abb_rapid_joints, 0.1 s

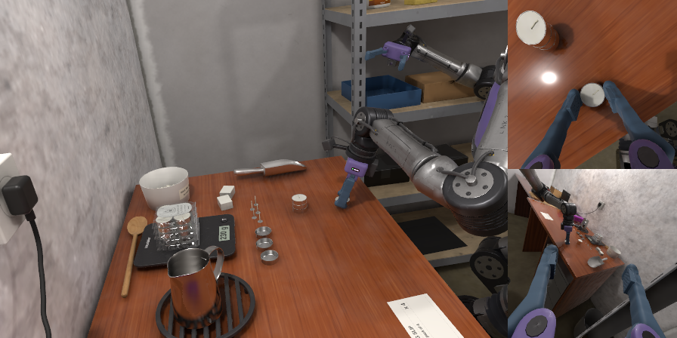R joints 35 29 -18 97 -65 74 -73, 495 -110 256, -2 100 -7, 96 4 26, 100. L joints 0 60 -13 127 42 -88 -123, 394 381 21, 31 11 -94, 33 -94 0, 36. Torso joints 165. Camera -30 1200 541, 59 -69 -42, -78 -62 -10
T_ROB_R: MoveAbsJ [34.6,28.9,-18.1,96.8,-64.5,74.2,-72.6], vmax, fine, tool0;
T_ROB_R: g_MoveTo 100.0;
T_ROB_L: MoveAbsJ [-0.4,59.6,-13.1,127.2,41.8,-87.8,-123.2], vmax, fine, tool0;
T_ROB_L: g_MoveTo 35.6;
Set_torso [164.7];

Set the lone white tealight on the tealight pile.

T_ROB_L: MoveAbsJ [0.7,60.4,-12.3,127.9,43.6,-89.1,-123.1], vmax, fine, tool0;
T_ROB_L: g_MoveTo 26.5;
